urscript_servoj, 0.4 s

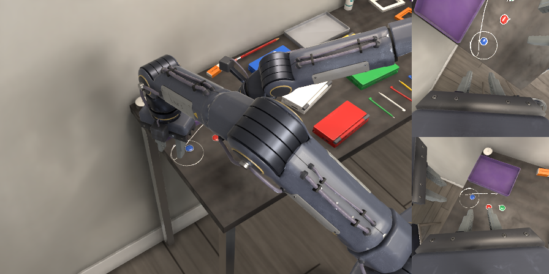R joints -41 62 7 63 -40 42 37, 556 237 107, 45 29 -85, 49 -87 -4, 32. L joints 16 41 7 65 -25 72 -62, 569 369 85, 0 0 -100, -85 -52 0, 38. Torso joints 417. Camera -58 651 940, 55 -33 -77, -54 -84 -3
servoj([-0.7120, 1.0902, 0.1299, 1.1079, -0.6990, 0.7243, 0.6437]) # right
rq_move(180) # right
servoj([0.2835, 0.7098, 0.1147, 1.1392, -0.4425, 1.2541, -1.0868]) # left
rq_move(167) # left
set_torso([0.417])

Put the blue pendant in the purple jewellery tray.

servoj([-0.7313, 1.2478, 0.0886, 0.9991, -0.7797, 0.5297, 0.6190]) # right
servoj([0.2840, 0.8122, 0.1525, 1.0537, -0.4839, 1.2508, -1.2904]) # left
